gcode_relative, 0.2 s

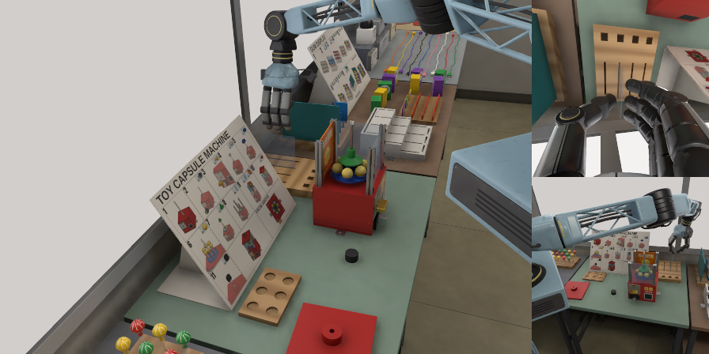R 914 241 169, -15 13 -98, -75 63 20, 13, tips 0 -19 176, 30 17 178, 0 17 178, -30 17 178. Camera -342 672 785, 82 -24 -52, -32 -94 -7

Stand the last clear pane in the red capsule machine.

G91 G1 X-2.4 Y3.4 Z-6.9 A0.0 B0.0 C0.0 S12.5
